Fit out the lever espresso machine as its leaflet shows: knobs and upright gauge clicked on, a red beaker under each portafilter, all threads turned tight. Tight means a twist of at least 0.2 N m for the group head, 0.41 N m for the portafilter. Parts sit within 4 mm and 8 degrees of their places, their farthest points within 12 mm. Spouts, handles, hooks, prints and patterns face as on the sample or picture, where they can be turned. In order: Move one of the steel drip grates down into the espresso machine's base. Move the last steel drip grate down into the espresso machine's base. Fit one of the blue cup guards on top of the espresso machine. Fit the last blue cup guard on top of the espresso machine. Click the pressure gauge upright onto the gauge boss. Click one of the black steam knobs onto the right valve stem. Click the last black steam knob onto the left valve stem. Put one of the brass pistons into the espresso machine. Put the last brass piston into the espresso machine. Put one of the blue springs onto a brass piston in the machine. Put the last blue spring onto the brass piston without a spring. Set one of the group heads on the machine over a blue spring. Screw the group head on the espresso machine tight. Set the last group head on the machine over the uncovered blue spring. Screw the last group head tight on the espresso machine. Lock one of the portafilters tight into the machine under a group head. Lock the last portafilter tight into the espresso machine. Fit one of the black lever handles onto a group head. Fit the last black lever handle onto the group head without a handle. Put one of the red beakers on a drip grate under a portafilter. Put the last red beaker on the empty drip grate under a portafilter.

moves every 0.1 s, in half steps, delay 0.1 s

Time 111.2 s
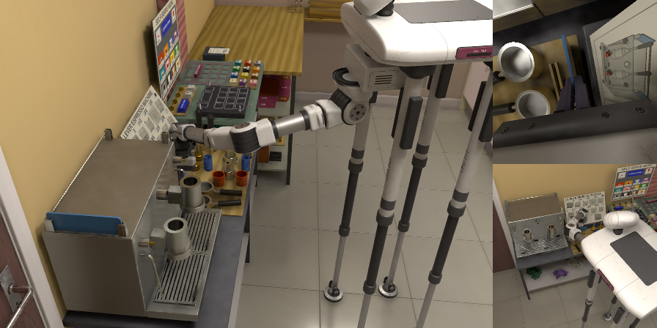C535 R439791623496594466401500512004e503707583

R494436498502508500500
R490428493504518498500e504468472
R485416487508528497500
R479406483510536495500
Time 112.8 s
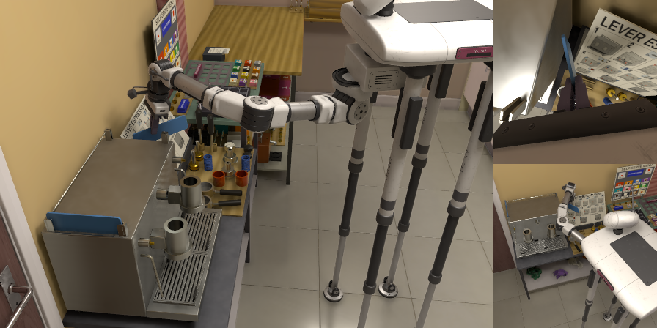C535 R421715610477597499460491591004e511673563

R466408466503540508500
R462418462503540510500
R461440459501536510500
R461462457501532510500
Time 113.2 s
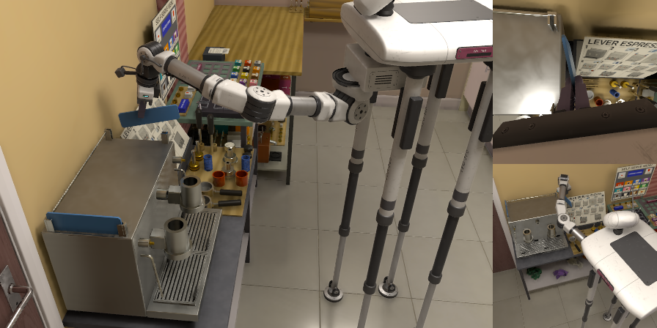C535 R414696603472595510489487599004e511667565

R464488462499526510500
R472508468499520508500
R481522481500512504500
R491528491
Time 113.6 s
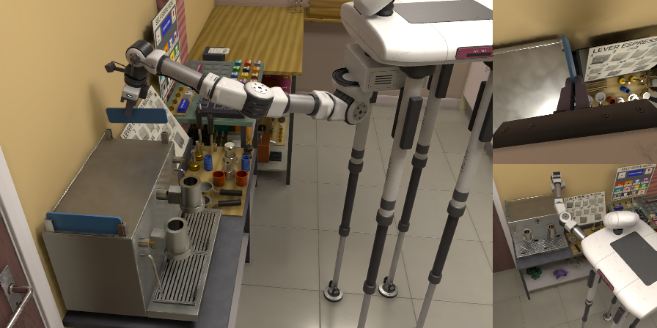C535 R407692595468593516510487599004e509666569

R496518498
R500506498
hold
hold
R498506502
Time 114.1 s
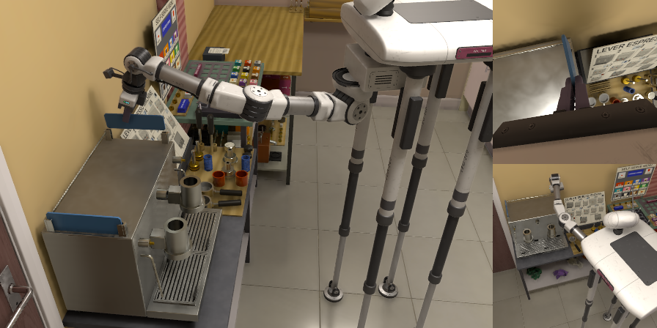C535 R405695594468593516512487598004e509668568

R496510502
R498512502500500502500
R500512500
R500512496
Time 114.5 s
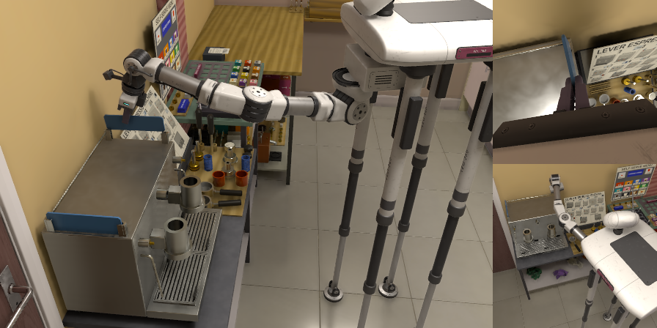C535 R405697594467593516512487598004e509669568

R499512492
R499512488500500498500
R497514488498500498500
R498516496490500497500
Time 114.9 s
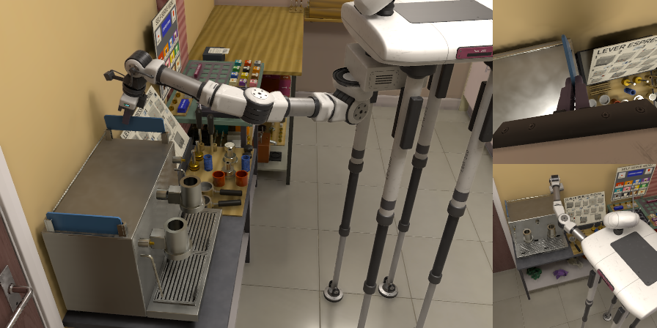C535 R405697593466592518512486598004e510670567

R500510502482500501500
R502506506480500503500
R502504506482500503500
hold
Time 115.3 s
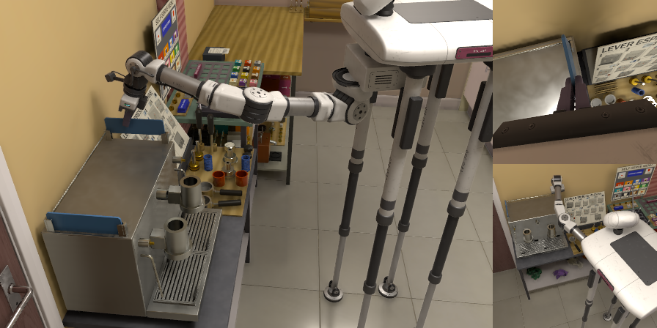C535 R405700594466594508512495599004e509669568

hold
R500500502500500500500
hold
hold
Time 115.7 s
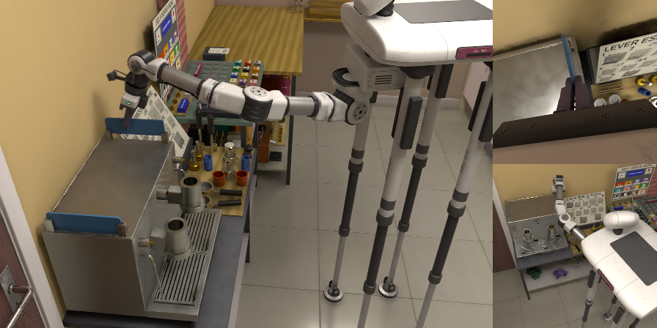C535 R405700594465594504512500599004e509669568

hold
R500516500
R500532500
R500538498
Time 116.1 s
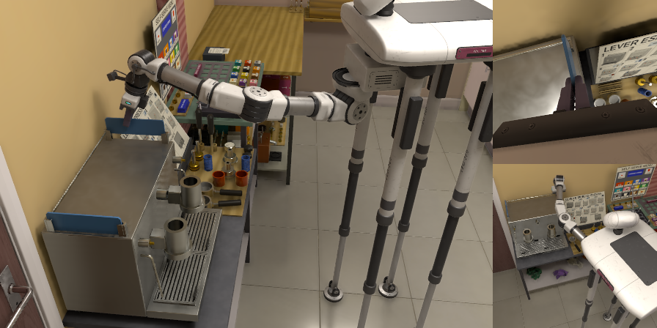C535 R405701595465594504512500599004e509669568

R500532500
R500518500
hold
R500508500
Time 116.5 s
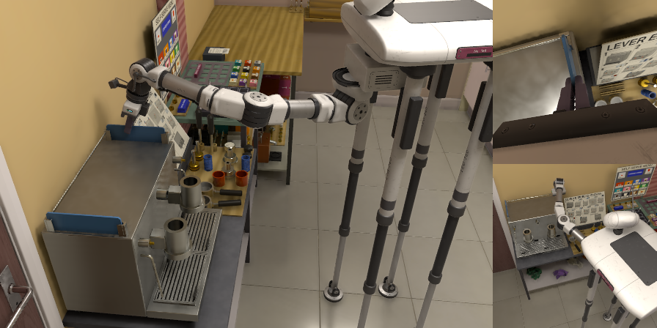C535 R405707595465594504512500599004e510672565

hold
hold
R500504500
R500502500500500500513
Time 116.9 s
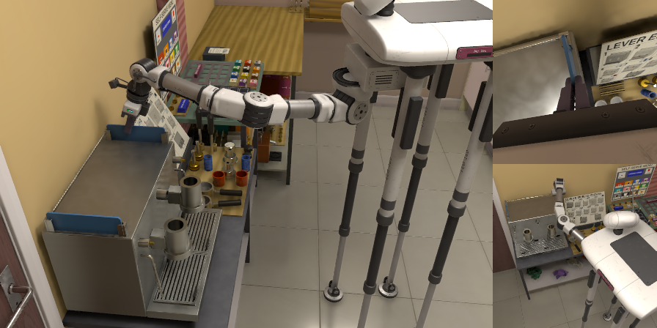C535 R405707595465593504512500599004e510672565

hold
R500500500
hold
hold
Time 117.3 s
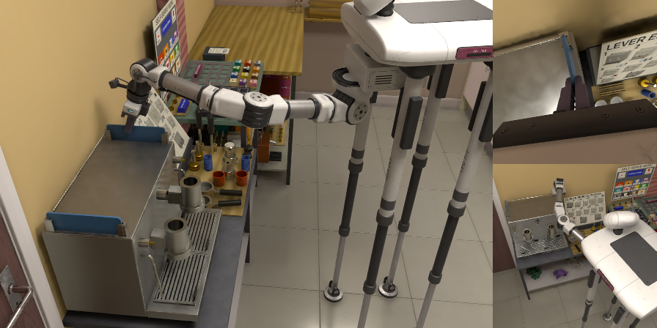C535 R405707595465593504512500599011e510672565

R500500500
R502496500
R508480499
R516460499500500500540
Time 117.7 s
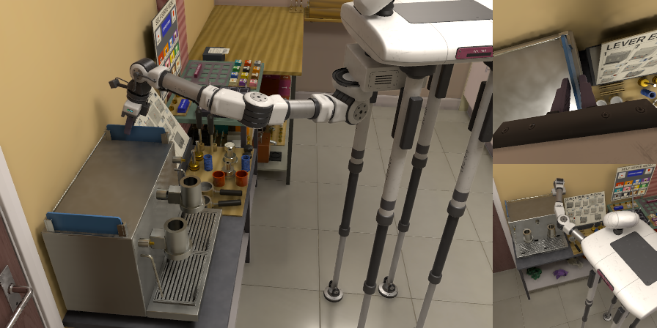C535 R405706595465594504512500599017e510672565

R524452508500500500540
R533454522500502500532
R543464545498506498500
R554472566498510498500e511488487
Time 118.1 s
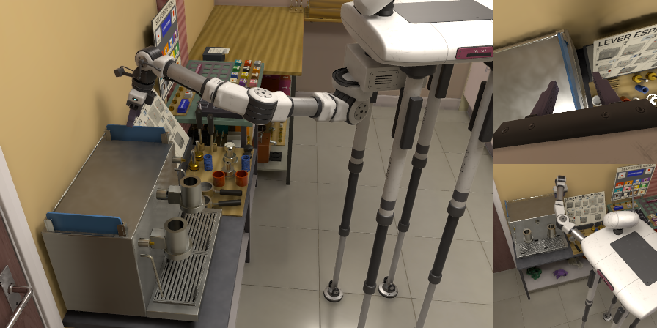C535 R411697598465593505513500599063e512667563

R561486582498510498500
R563496588500510496500
R562502590500512496500
R560504592498512496500
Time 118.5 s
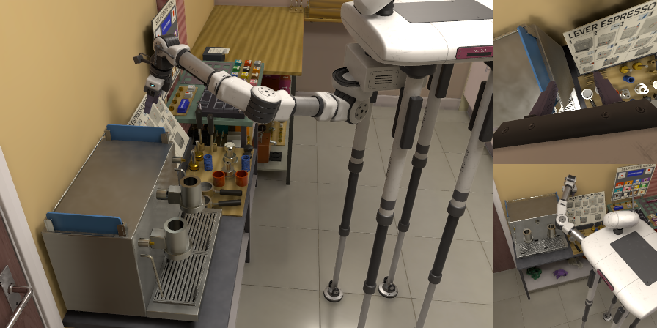C535 R424694615467594506521501598063e514665561

R560508592498512496500
R560510594500512496500
R560512592500512498500
R560514592500512498500
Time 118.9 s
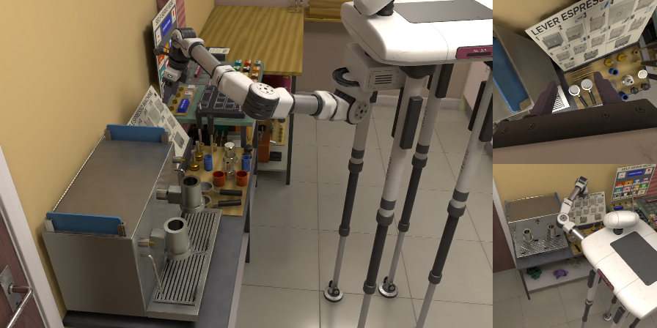C535 R438696634470595508529501596063e513664563

R560516592498512496500
R560516592498512496500
R558516592500512498500
R558518590500512498500
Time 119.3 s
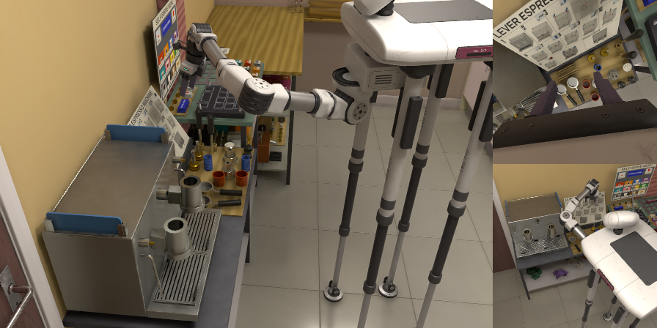C535 R451699654472596509538502593063e510663569

R558518590500512496500
R560518592500512496500e479508553
R560516594500514498500
R560516592500514498500
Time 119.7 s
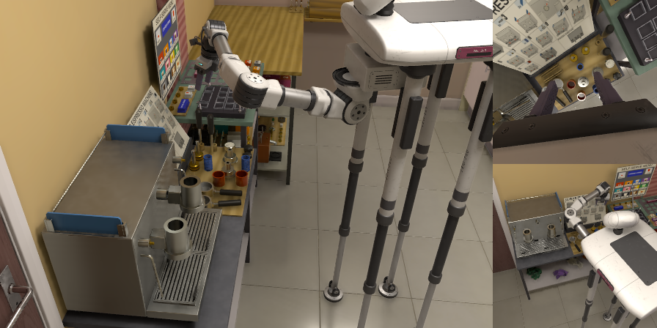C535 R464703673475596512546501589063e506663580

R558514592500512498500
R558512592500512498500
R559510588500510498500
R555508580500508498500
